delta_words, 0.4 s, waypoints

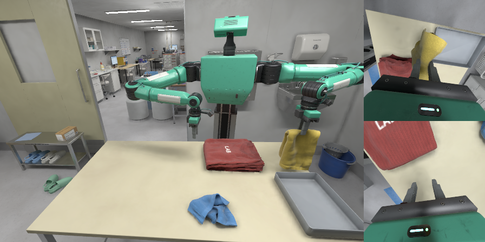R 60 478 846, 0 100 0, -27 0 -96, 41. L 579 411 724, 0 100 0, -8 0 -100, 20. Base. Camera 679, -2 42 91, 100 4 0

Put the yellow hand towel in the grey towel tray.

R right 0 L right 1 down 34 away 6 tipaway 1 close 2 B500500500
